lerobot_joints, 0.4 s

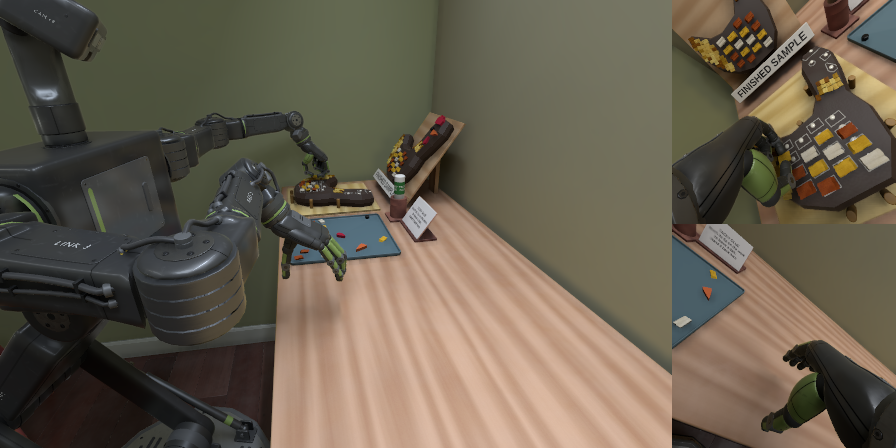R joints 88 10 -88 115 52 -94 91, 400 70 87, -1 0 -100, 98 20 -1, 88, tips 15 -5 124, 21 98 125, 4 98 126, -12 99 122, -28 99 105. L joints 89 99 -89 57 103 -66 -31, 281 756 70, -18 -3 -98, -95 -24 18, 3, tips 18 -34 106, 19 -59 108, 6 -45 65, -10 -42 57, -22 -41 52. Torso joints 344. Base. Camera 538 -524 461, -13 90 -41, 99 13 -4
{"right_j1.pos": 87.7, "right_j2.pos": 10.3, "right_j3.pos": -87.6, "right_j4.pos": 114.9, "right_j5.pos": 52.0, "right_j6.pos": -94.0, "right_j7.pos": 91.0, "right_grip.pos": 92, "right_thumb_x.pos": 14.8, "right_thumb_y.pos": -4.8, "right_thumb_z.pos": 124.2, "right_index_x.pos": 20.9, "right_index_y.pos": 98.4, "right_index_z.pos": 125.4, "right_middle_x.pos": 4.1, "right_middle_y.pos": 98.5, "right_middle_z.pos": 125.8, "right_ring_x.pos": -12.4, "right_ring_y.pos": 98.9, "right_ring_z.pos": 121.7, "right_little_x.pos": -28.2, "right_little_y.pos": 99.2, "right_little_z.pos": 105.1, "left_j1.pos": 88.8, "left_j2.pos": 99.2, "left_j3.pos": -88.8, "left_j4.pos": 56.6, "left_j5.pos": 102.9, "left_j6.pos": -66.4, "left_j7.pos": -31.4, "left_grip.pos": 3, "left_thumb_x.pos": 18.1, "left_thumb_y.pos": -33.8, "left_thumb_z.pos": 106.3, "left_index_x.pos": 18.5, "left_index_y.pos": -59.0, "left_index_z.pos": 107.8, "left_middle_x.pos": 6.5, "left_middle_y.pos": -44.7, "left_middle_z.pos": 64.7, "left_ring_x.pos": -9.9, "left_ring_y.pos": -41.6, "left_ring_z.pos": 57.4, "left_little_x.pos": -21.7, "left_little_y.pos": -41.2, "left_little_z.pos": 52.0, "t1.pos": 343.8, "forward.pos": 0.0, "left.pos": 0.0, "turn_left.pos": 0.0}

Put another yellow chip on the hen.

{"right_j1.pos": 87.7, "right_j2.pos": 10.3, "right_j3.pos": -87.6, "right_j4.pos": 114.9, "right_j5.pos": 52.0, "right_j6.pos": -94.0, "right_j7.pos": 91.0, "right_grip.pos": 92, "right_thumb_x.pos": 14.9, "right_thumb_y.pos": -5.0, "right_thumb_z.pos": 124.2, "right_index_x.pos": 20.9, "right_index_y.pos": 98.0, "right_index_z.pos": 125.2, "right_middle_x.pos": 4.1, "right_middle_y.pos": 99.2, "right_middle_z.pos": 125.3, "right_ring_x.pos": -12.5, "right_ring_y.pos": 98.7, "right_ring_z.pos": 121.7, "right_little_x.pos": -28.2, "right_little_y.pos": 100.1, "right_little_z.pos": 105.0, "left_j1.pos": 88.4, "left_j2.pos": 99.0, "left_j3.pos": -89.9, "left_j4.pos": 56.8, "left_j5.pos": 103.7, "left_j6.pos": -65.1, "left_j7.pos": -31.4, "left_grip.pos": 0, "left_thumb_x.pos": 18.4, "left_thumb_y.pos": -37.6, "left_thumb_z.pos": 104.9, "left_index_x.pos": 19.2, "left_index_y.pos": -55.3, "left_index_z.pos": 105.7, "left_middle_x.pos": 6.5, "left_middle_y.pos": -44.7, "left_middle_z.pos": 64.6, "left_ring_x.pos": -10.4, "left_ring_y.pos": -41.2, "left_ring_z.pos": 57.6, "left_little_x.pos": -21.3, "left_little_y.pos": -41.2, "left_little_z.pos": 52.0, "t1.pos": 343.8, "forward.pos": 0.0, "left.pos": -0.1, "turn_left.pos": 0.0}
